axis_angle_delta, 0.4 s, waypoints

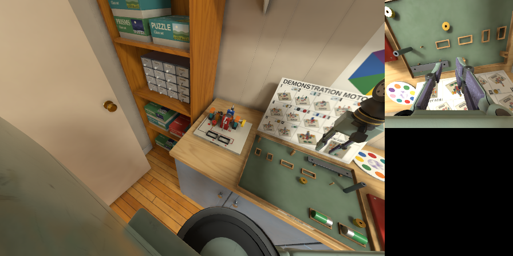R 742 -254 151, 0 1 -100, 19 98 1, 30. Base. Camera 225 41 561, 59 36 -72, 52 -85 0

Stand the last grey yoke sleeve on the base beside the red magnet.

position: -4.4 -14.4 -4.4; rotation: -0.19 0.07 0.98 3.1
base: 0.0 0.0 0.0
